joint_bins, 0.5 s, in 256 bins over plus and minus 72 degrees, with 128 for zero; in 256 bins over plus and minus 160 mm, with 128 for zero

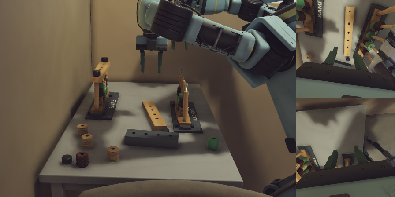R joints 138 3 -100 55 -70 93 -89, 606 -20 221, 0 1 -100, -65 -76 -1, 50. L joints -23 121 62 108 109 -88 -4, 473 327 195, -1 -1 -100, -75 -66 1, 50. Torso joints 367. Base. Camera -374 1301 504, 63 -71 -31, -74 -67 3

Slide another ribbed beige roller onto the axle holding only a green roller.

128 128 128 128 128 128 128 117 122 114 120 111 117 131 98 115 129 128 128 128
